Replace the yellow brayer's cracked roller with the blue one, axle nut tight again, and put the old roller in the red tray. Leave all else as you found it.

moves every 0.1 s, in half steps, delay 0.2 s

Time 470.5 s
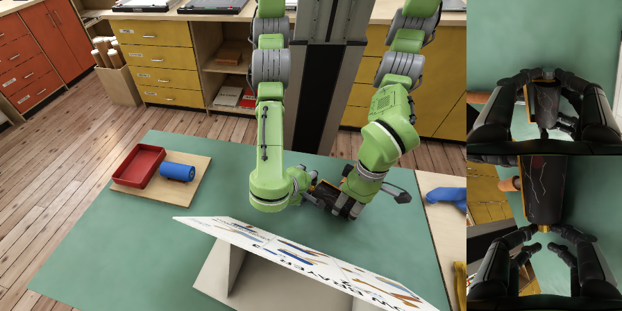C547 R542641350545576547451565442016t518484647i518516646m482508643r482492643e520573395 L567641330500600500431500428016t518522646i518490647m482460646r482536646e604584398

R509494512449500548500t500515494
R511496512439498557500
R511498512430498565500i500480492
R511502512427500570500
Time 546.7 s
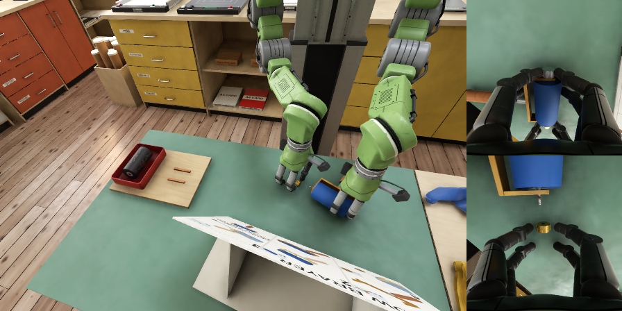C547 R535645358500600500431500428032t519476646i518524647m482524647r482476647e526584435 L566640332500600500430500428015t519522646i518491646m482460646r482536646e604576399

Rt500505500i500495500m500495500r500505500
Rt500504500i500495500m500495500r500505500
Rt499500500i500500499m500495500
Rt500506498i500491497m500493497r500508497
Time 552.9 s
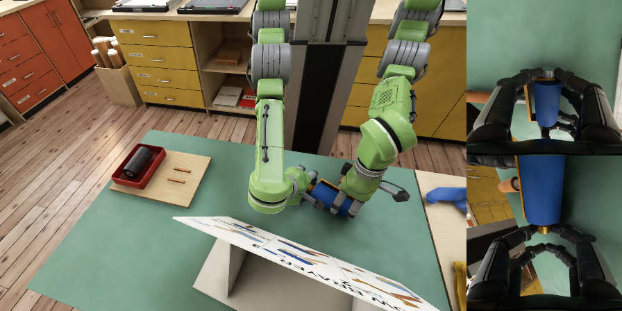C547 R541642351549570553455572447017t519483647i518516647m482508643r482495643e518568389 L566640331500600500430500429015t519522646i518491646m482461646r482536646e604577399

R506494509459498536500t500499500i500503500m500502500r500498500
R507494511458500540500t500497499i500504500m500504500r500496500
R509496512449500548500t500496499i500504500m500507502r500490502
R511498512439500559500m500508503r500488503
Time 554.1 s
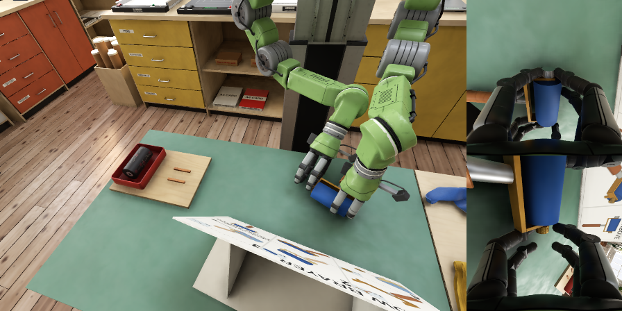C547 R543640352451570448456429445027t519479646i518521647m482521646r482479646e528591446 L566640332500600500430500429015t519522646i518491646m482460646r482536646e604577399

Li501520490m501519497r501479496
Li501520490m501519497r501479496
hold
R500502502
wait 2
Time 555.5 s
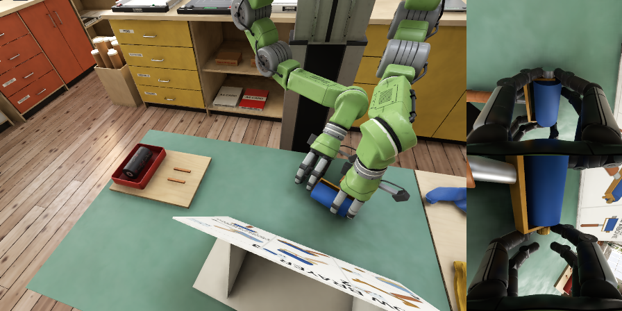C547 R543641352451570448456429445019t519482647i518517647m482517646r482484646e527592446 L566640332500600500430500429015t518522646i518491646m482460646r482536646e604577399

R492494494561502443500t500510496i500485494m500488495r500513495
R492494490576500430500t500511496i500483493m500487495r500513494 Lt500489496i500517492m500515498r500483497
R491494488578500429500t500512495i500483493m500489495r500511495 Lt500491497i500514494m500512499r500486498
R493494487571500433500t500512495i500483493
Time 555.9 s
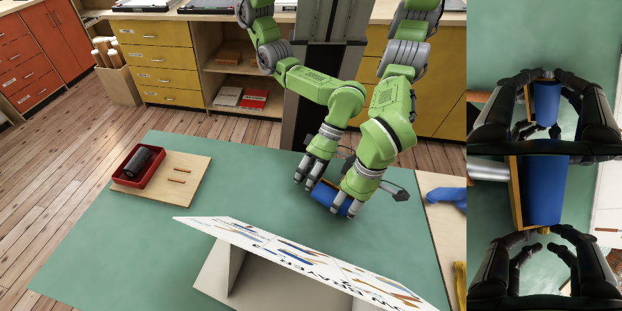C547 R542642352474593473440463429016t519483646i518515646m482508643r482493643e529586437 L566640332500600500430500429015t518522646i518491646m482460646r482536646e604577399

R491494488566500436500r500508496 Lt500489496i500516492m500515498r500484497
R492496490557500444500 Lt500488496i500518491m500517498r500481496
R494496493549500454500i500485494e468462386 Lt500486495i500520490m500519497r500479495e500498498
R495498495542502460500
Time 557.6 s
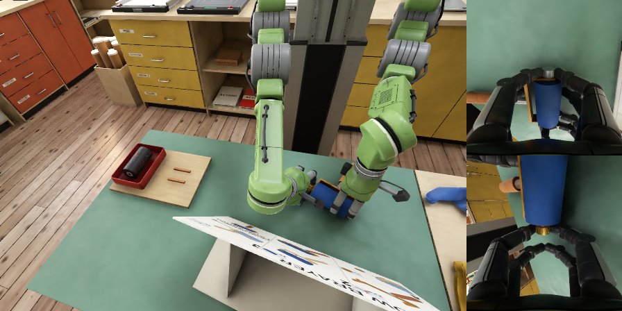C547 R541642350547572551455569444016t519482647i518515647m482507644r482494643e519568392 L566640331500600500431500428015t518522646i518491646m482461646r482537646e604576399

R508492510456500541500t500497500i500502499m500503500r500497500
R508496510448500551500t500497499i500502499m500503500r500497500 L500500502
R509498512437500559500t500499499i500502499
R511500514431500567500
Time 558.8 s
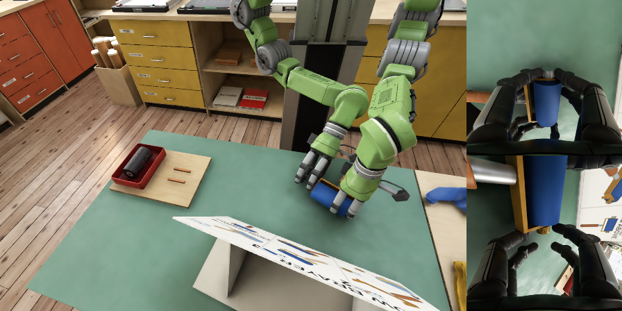C547 R543641352451570447456428446026t519479647i518521646m482520646r482480646e528590446 L566640332500600500430500429015t518522646i518491646m482461646r482536646e604576399

Re497542505
hold
hold
hold
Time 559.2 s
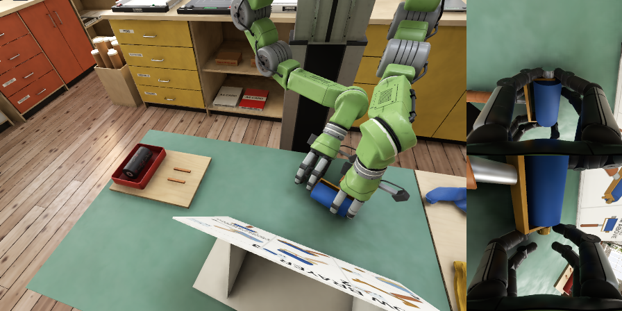C547 R543641352451570448456428445026t519479647i518521646m482521647r482479647e527592446 L566640332500600500430500429015t518522646i518491646m482461646r482536646e604576399

Lt500488496i500517492m500516498r500481497
Rt500506500i500495500m500495500r500505500 Lt500487495i500519490m500519497r500479496
hold
Rt500506500m500495500r500505500
Rt500500499i500495500m500496500r500504500 Li500519491
Rt500506498i500493498m500494498r500506498
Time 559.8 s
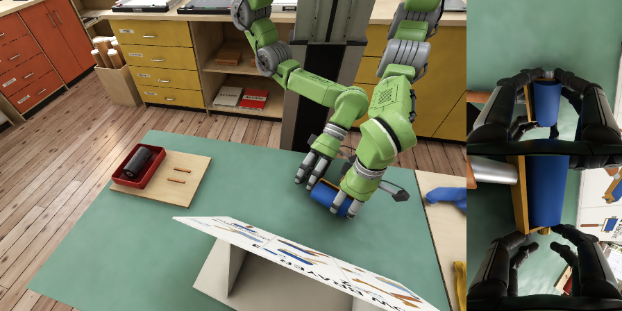C547 R543641352451570448456428445019t519483647i518518647m482516647r482484647e527592446 L566640332500600500430500429015t518522646i518491646m482461646r482536646e604576399

Rt500511495i500485494m500487494r500513494
R498498500515500486500t500516493i500480491m500482491r500517491
R493494497546502457500t500511496i500487495m500492497r500508497
R492492494570502435500t499508497i500490496m500499500r500501500 Lt500489497i500516493m500515498r500482497
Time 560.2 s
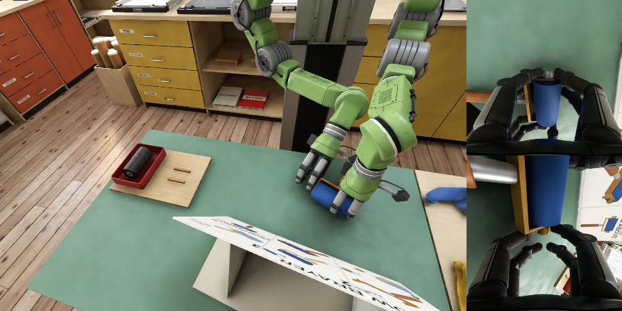C547 R543642352454574451454433442015t519485646i518516646m482506643r482494642e528591446 L566640332500600500430500429015t518522646i518491646m482461646r482536646e604576399

R492492490576500430500t499509497i500488495m500497499r500503499 Lt500487496i500518491m500518497r500480496
R491494488575498430500t499511496i500486495m500495498r500505498 Li500519491m500519497r500479496
R491496488571500433500t500512495i500485494m500493497r500507497
R492496490564500439500t500514494i500483493m500491496r500509496
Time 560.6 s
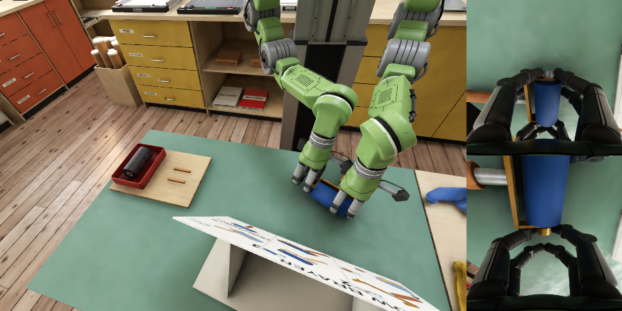C547 R542642351498600499436498423015t518485646i518515646m482506643r482493643e529581428 L566640332500600500430500429015t518522646i518491646m482461646r482536646e604576399

R492496492554500449500
R493498495546502457500r500508496e468470392 Le500498498
R495500497543502462500i500484493m500492496
R495500497537500465500
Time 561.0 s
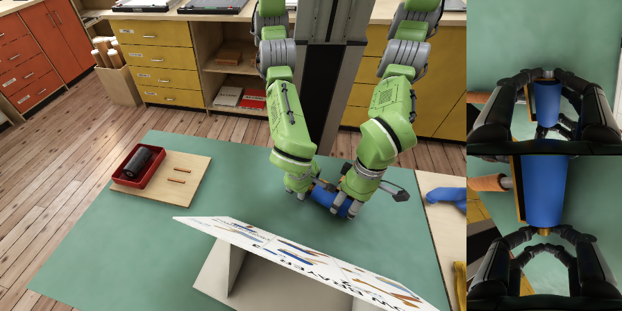C547 R542642351536585539446553434014t518485646i518515646m482506643r482494643e522572402 L566640331500600500430500428015t519522646i518491646m482461646r482536646e604576399

R495496497522500479500
hold
hold
hold
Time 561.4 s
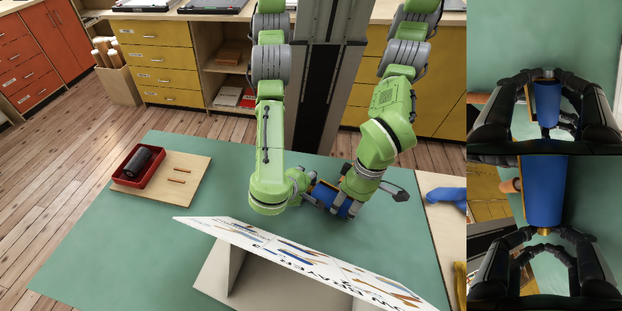C547 R541642350549569553457572446014t518485646i518515646m482506643r482494643e518568388 L566640331500600500431500428015t519522646i518491646m482461646r482537646e604576399

hold
hold
Rt500510496i500488495m500494497r500506497
R500496502497500503500t500503499i500496499m500498499r500502499
R503496503483500516500t500499500i500501500m500501500r500499500
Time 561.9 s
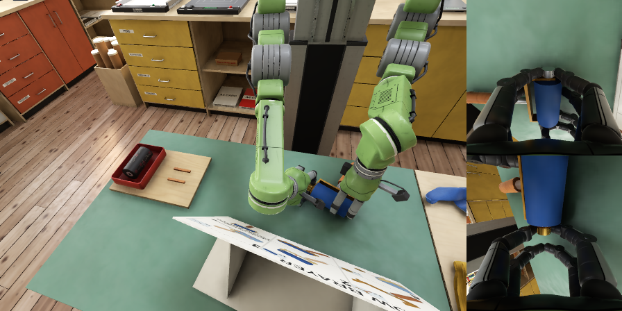C547 R541642350549570553456572446014t518485646i518515646m482506643r482494643e518568389 L566640332500600500431500428015t519522646i518491646m482461646r482537647e604576399

R503494505468500530500t500499500i500501500m500501500r500499500
R506492509461500535500t500498500i500501500m500502500r500498500
R508494510456500541500t500498499i500501499m500502500r500498500
R508496510446500551500t500496500i500503500m500507501r500493501
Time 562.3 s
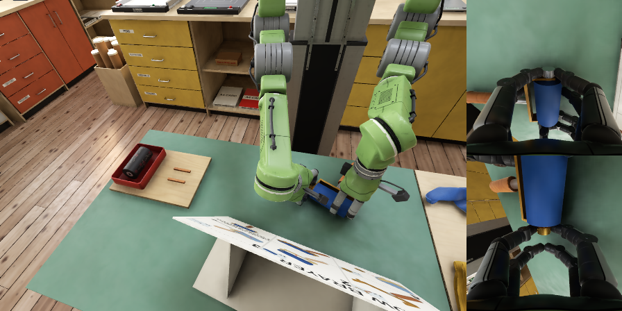C547 R541641350537584540447554435019t518483647i518518646m482507643r482492643e523572404 L566640332500600500430500428015t519522646i518491646m482461646r482537647e604576399

R509498512437500559500t500497500i500505500m500510502r500491502
R511500514430500565500i500503500m500510502r500490502
R511502514425500570500i500501500m500508502r500493502
R509506512422500573500r500495502
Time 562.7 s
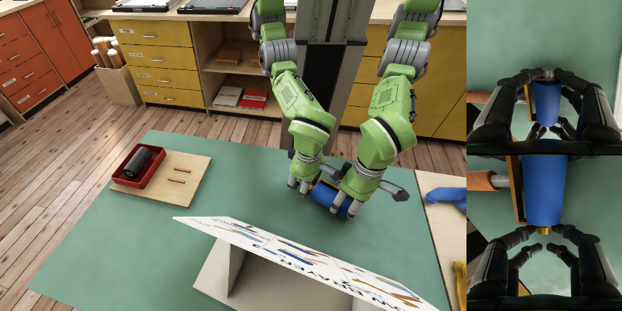C547 R542641351499600500436499424026t518479647i518521646m482514644r482486644e529583431 L566640332500600500430500429015t519522646i518491646m482461646r482537647e604576399

R509508512424500570500m500503501
R508506506449498546500
R505504503
hold
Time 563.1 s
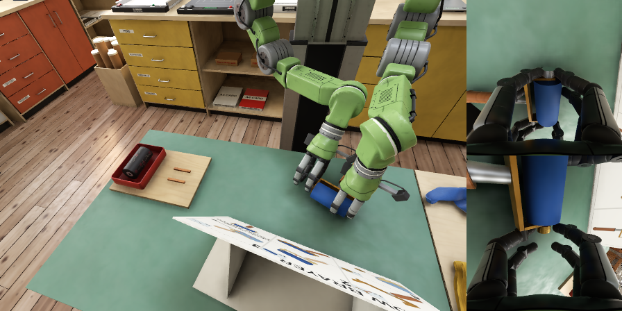C547 R543641352454574451453432443026t518479647i518521646m482520646r482480646e527591446 L566640332500600500430500429015t519522646i518491646m482461646r482537647e604576399

hold
hold
Rr500499500
hold
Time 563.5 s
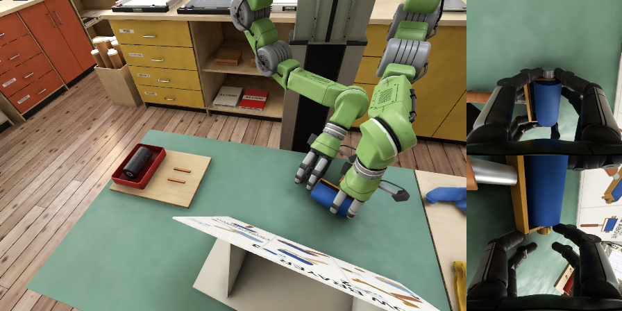C547 R543641352451570448456429445026t518479647i518521646m482521646r482479646e527591446 L566640332500600500430500429015t519522646i518491646m482461646r482536647e604576399

hold
Rt500505500i500496500m500496500r500505500
Rr500505500
Rt500505500
Rt500501500i500496500m500496500r500505500
Ri500495500m500496500
R498498500505500495500t500503499i500497499m500498500r500502499
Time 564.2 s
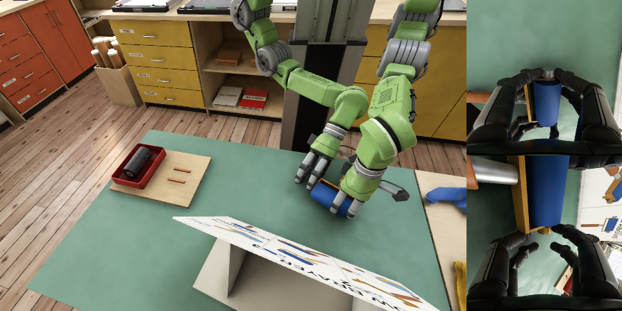C547 R543641352451570448456429445020t518483647i518519646m482517646r482483646e527591446 L566640332500600500430500429015t519522646i518491646m482461646r482536647e604576399

R495496497532500470500t500509497i500490496m500492497r500508496
R492494494562502445500t500514494i500484493m500486493r500515493
R492494490576500430500i500483493m500486494
R492494490578500427500t500514494i500483493m500489495r500511495 Lt500488496i500515493m500515498r500481496
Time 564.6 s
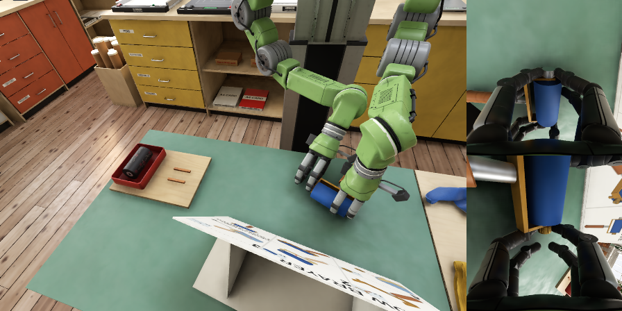C547 R542642352463584461447446435017t518484647i518517646m482512645r482489644e529588442 L566640332500600500430500429015t519522646i518491646m482461646r482536647e604576399

R491494488571500433500 Lt500487495i500517492m500517497r500479496
R492496490564500439500m500492497 Lt500486495i500518491m500518497r500478495
R492498492557500444500e469452372
R494500493551500454500e468470384 Le500498498
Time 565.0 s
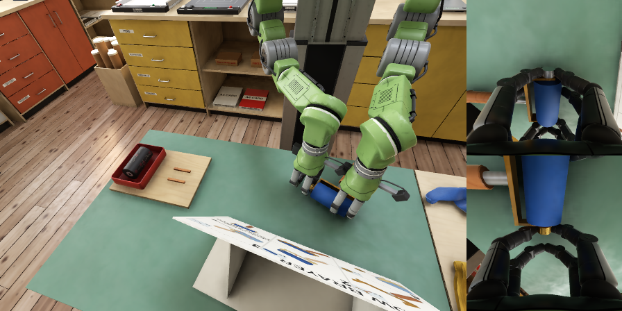C547 R542642351511599512437516424015t518485646i518516645m482506642r482495642e527577417 L566640332500600500430500429015t519522646i518491646m482461646r482536647e604576399

R494500493544502459500
R495500495541502462500
R497498497528500471500
R498496498513500487500
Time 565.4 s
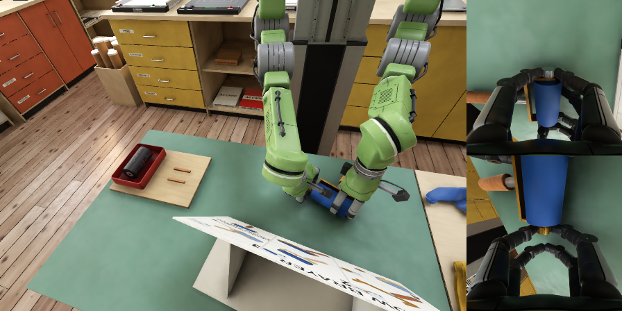C547 R541642351542578546450562439015t518484646i518515645m482506643r482494642e520569393 L566640332500600500430500428015t519522646i518491646m482461646r482536646e604576399

Rt500510496i500490497m500498499r500502499
R500496502t500512495i500488496m500496498r500504498
Ri500487495m500494497r500506498
Rt500506498i500493498m500497499r500503499
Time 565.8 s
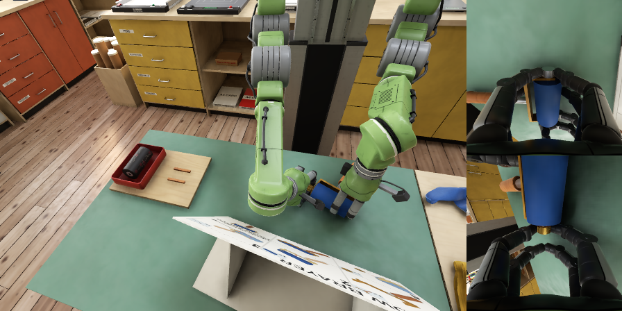C547 R541642350549569553457572446016t518484646i518516645m482507643r482494642e518568389 L566640331500600500430500428015t519522646i518491646m482461646r482536646e604576399

Rt500499500i500499500m500500501r500501500
R500498502488500511500t500499500i500501500m500501500r500499500
R503496505471500527500t500498500i500501500m500502500r500498500
R506494509461500535500t500499499i500502499m500502499r500498499
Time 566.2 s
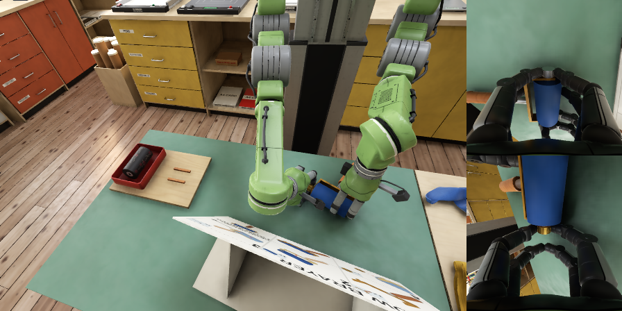C547 R541642350548570552456571445018t518483647i518517646m482507644r482494643e519569391 L566640331500600500430500428015t519522646i518491646m482461646r482536646e604576399

R507494511457500538500t500498500i500504500m500503500r500497500
R508496510449500548500t500497499m500503500r500497500
R511496512439500559500t500498500i500503500
R511498514430500565500i500501500m500507502r500493502
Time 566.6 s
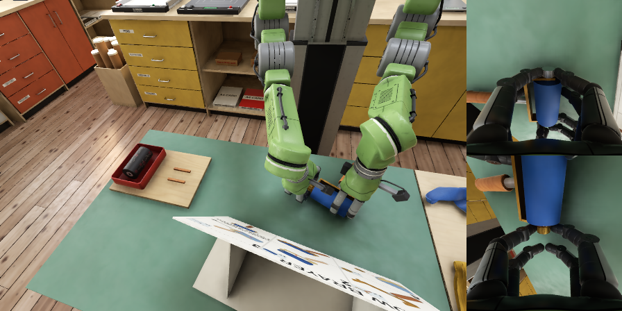C547 R541641351526593527441537429023t518480647i518519646m482510643r482491642e526577414 L566640332500600500430500429015t519522646i518491646m482461646r482536646e604576399

R511502514425500568500m500508502r500492503
R509504512422500573500i500500501m500508503r500491503
R508506510422500575500
R508504508440498554500m500503501r500496501
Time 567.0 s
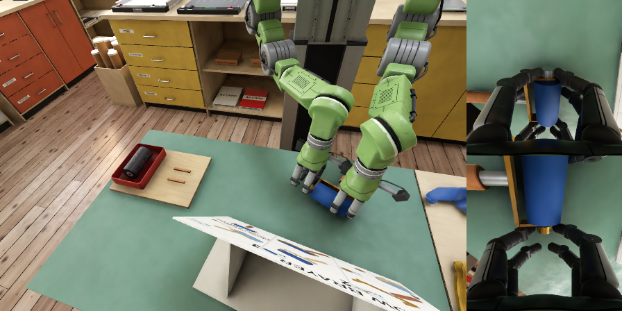C547 R542641352477594476439467428026t518479647i518521646m482516645r482484645e529588441 L566640332500600500430500429015t519522646i518491646m482461646r482536646e604576399

R505502505471496525500
R500504502m500502500
hold
hold
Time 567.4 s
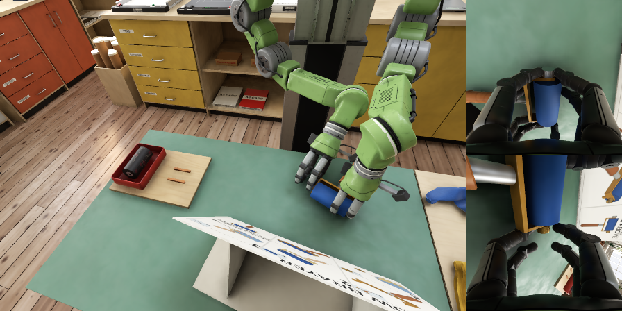C547 R543641352451570447457428446026t518479647i518521647m482520646r482480646e527593447 L566640332500600500430500429015t519522646i518491646m482461646r482536646e604576399

R500500502
hold
Rt500503500i500497500m500497500r500502500
Rt500505500i500495500m500496500r500504500
Rt500505500i500495500m500496500
Rt500505500i500495500m500496500r500504500
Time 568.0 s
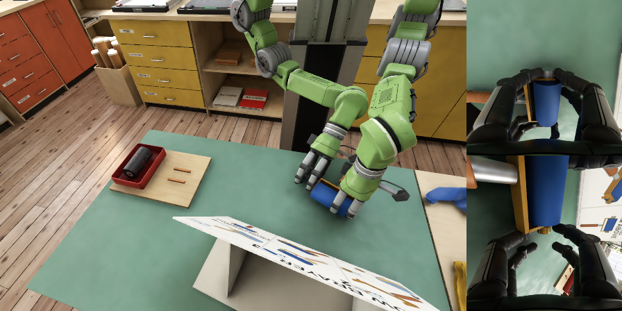C547 R543641352451570447457428445022t518481647i518519647m482520646r482481646e527593447 L566640332500600500430500429015t519522646i518491646m482461646r482536646e604576399

Rt501500500i500496500m500496501r500504501
Rt500502499i500497499m500499500r500501500
R498498500508500492500t500507497i500490496m500492497r500507497
R495498497538502467500t500513495i500483492m500486493r500514493
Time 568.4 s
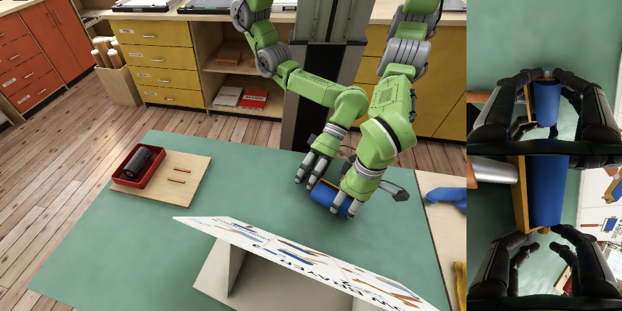C547 R543641352451570447457428445018t519483647i518517647m482516647r482485647e527593447 L566640332500600500430500429015t519522646i518491646m482461646r482536646e604576399

R492496494565502442500t500515494i500480491m500483492r500517492
R492494492576500430500m500488495r500512495
R492496490578500427500i500480492
R491498488571500433500
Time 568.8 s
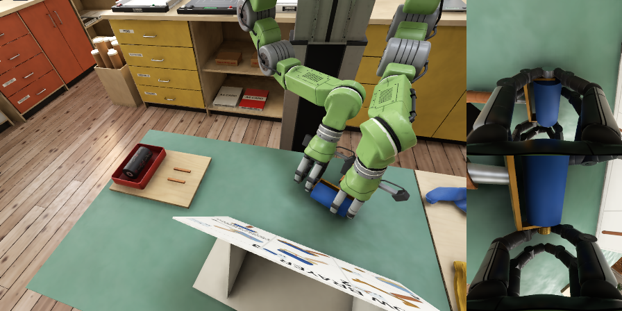C547 R542641352482597481438474426015t519485646i518516646m482506642r482494642e529586436 L566640332500600500430500429015t519522646i518491646m482461646r482536646e604576399

R490500490566500438500
R492500492560500446500
R492500494549500454500e466464385 Le500498498
R495502495544502459500
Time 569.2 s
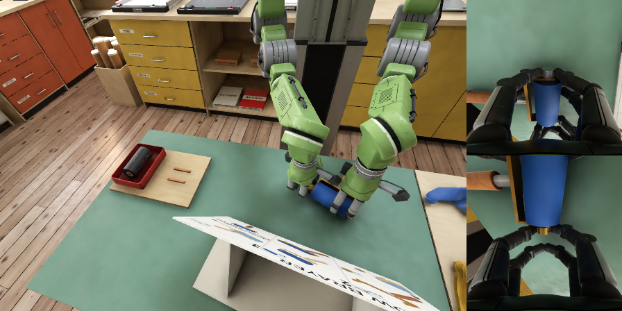C547 R542642351527592530442540429015t518484647i518515646m482506643r482494642e525574409 L566640332500600500430500429015t519522646i518491646m482461646r482536646e604576399

R495502497541502462500
R498498498525500476500
R498496500508500492500t500511496i500488496m500498499r500502499
Rt500508497i500493498m500502501r500498501e500514498
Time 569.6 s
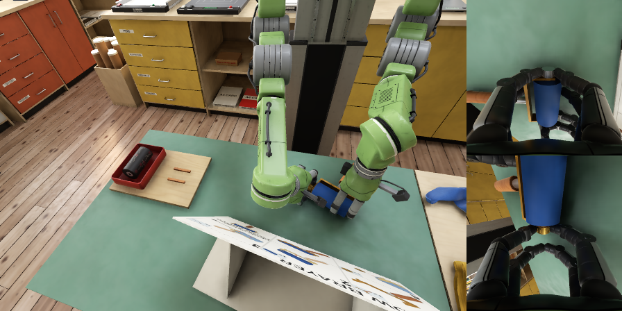C547 R541642350549570553456571446015t519484647i518515646m482506643r482494642e518569389 L566640331500600500430500429015t519522646i518491646m482461646r482536646e604576399

R500498502
Ri500491497
hold
Ri501490496m500499500r500501500
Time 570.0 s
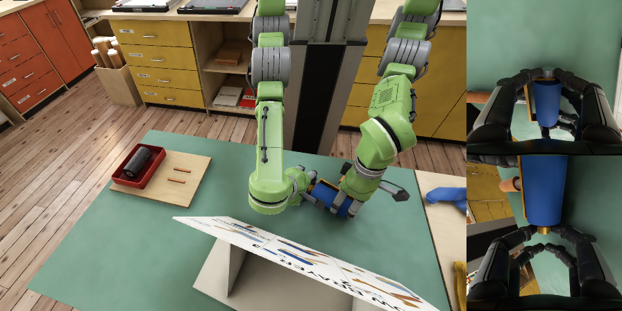C547 R541642350549570553456572446016t519484647i518516647m482508643r482492643e518570389 L566640332500600500430500429015t519522646i518491646m482461646r482536646e604576399

Rt500510497i501488496m500497499r500503499
Rt500509497
Rt500504499i500495499m500499500r500501500e498508500 Le500498498
R500498502498500500500t500500499i500501500m500501500r500499500
R503496503486500511500t500499500i500501500m500502500r500498500
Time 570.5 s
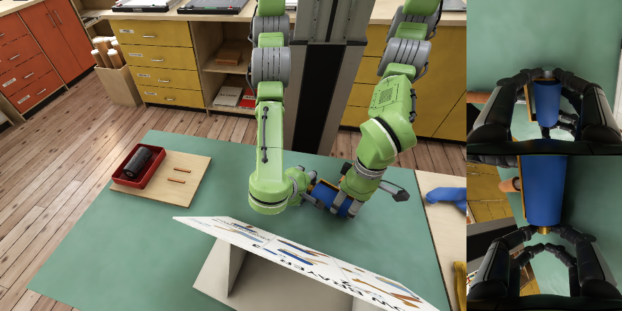C547 R541642350549570553456572446016t518484647i518516647m482507643r482493643e518570390 L566640332500600500430500428015t519522646i518491646m482461646r482536646e604575399

R503496505469500527500t500498500i500502500m500503500r500497500e525532576
R506494509459500538500t500498500i500503500m500504500r500496500
R508494510456500543500t500496499i500505499m500505500r500495500
R509496512448500551500i500504499
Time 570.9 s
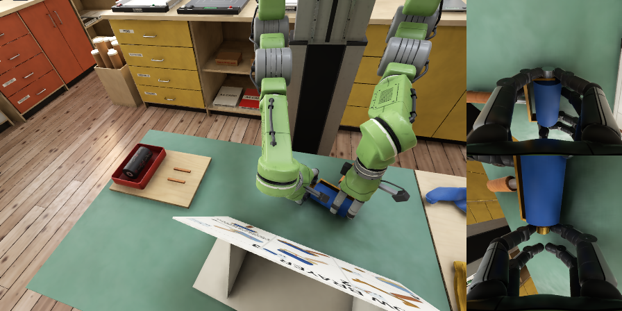C547 R541641350535586537445551434021t518481647i518518647m482510644r482490643e523576404 L566640332500600500430500429015t519522646i518491646m482461646r482536646e604575399

R509498512437500559500t500499500i500502500m500506502r500494502e532552624 Le500498498
R511498512430500565500m500507502r500493502e516526572 Le500506498
R511500512425498570500t500501500m500506502r500493502
R509504514420498571500m500505502r500495502
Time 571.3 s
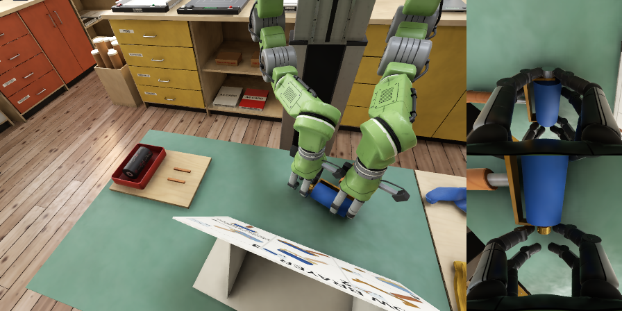C547 R542641351494600496435493424027t518478647i518521646m482516645r482484645e529586429 L566640332500600500430500429015t519522646i518491646m482461646r482536646e604575399

R509506512422498571500m500503501
R508504506445498549500
R505502503476498520500
hold
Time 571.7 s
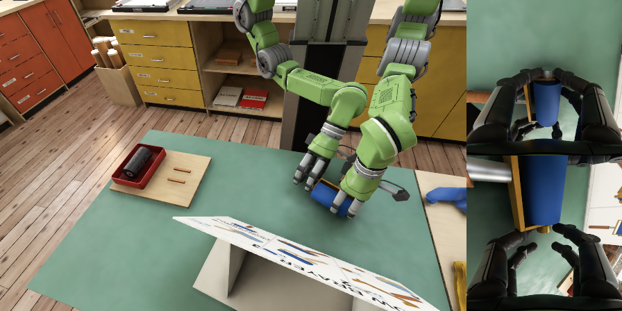C547 R543641352453572449455431444026t518479646i518521647m482521646r482479647e527594446 L566640332500600500430500429015t519522646i518491646m482461646r482536646e604576399

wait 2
Rt500501500i500498500m500499500r500502500
Rt500505500i500495500m500496500r500505500
Ri500495500
Rt500505500i500495500m500496500r500505500
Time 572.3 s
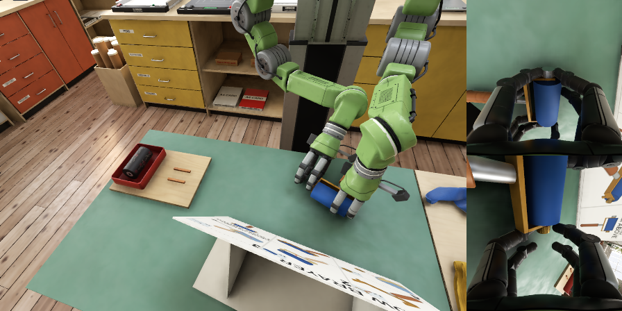C547 R543641352452570447456429446025t518479646i518520647m482521646r482480647e527595447 L566640332500600500430500429015t519522646i518491646m482460646r482536646e604576399

Rt500499500i500496500m500496500r500504500
R500498500507500494500t500503499i500495498m500496499r500504499
R495498497535500472500t500509497i500488495m500490496r500510496
R492496494562500445500t500514494i500481491m500484492r500516492
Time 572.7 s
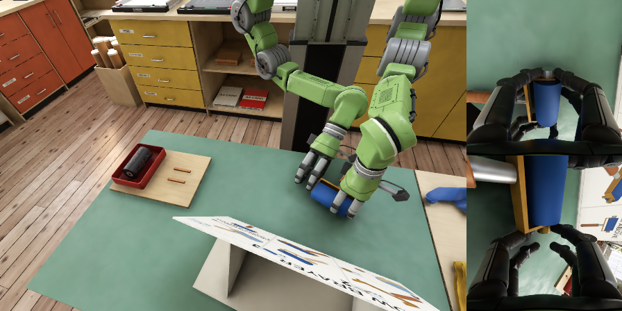C547 R543641352452571448456429445019t518482647i518517647m482516646r482485647e527594447 L566640332500600500430500429015t519522646i518491646m482460646r482536646e604576399

R492494490575500430500i500480491m500485493r500515492
R492496490578500427500t500514495i500479492m500489496r500511495
R491498488573500432500m500491497
R492498490568500438500t500514495
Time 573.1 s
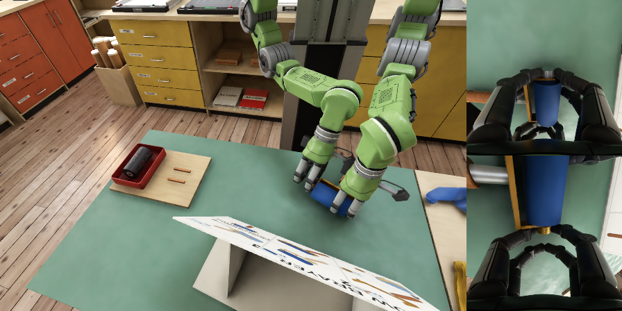C547 R542641352487598486437481425015t518484646i518515646m482506642r482495642e529585430 L566640332500600500430500429015t519522646i518491646m482460646r482536646e604576399

R492500492561500443500i500481492
R494502493551502452500e466462385 Le500498498
R495502495546502459500i500482493m500492496r500509496
R495502497541500462500
